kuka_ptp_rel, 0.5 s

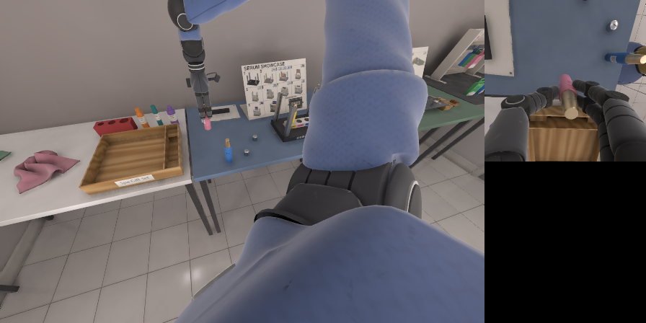R joints -36 133 30 111 -63 27 -7, 690 -429 182, -2 2 -100, -86 51 3, 20, tips 0 -20 176, 15 22 178, -15 22 178. Torso joints 640. Base. Head -47 48. Camera 109 -63 593, 45 -48 -75, -73 -69 0

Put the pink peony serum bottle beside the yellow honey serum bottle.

PTP_REL {A1 11.76, A2 -7.99, A3 -8.14, A4 1.55, A5 -7.59, A6 0.51, A7 -10.54}
GRIP(4.8)
SET_thumb({thumb_x 0.0, thumb_y -0.9, thumb_z 1.0})
SET_index({index_x 0.0, index_y 1.7, index_z 0.2})
SET_middle({middle_x 0.0, middle_y 1.7, middle_z 0.1})
SET_torso({t1 -0.9})
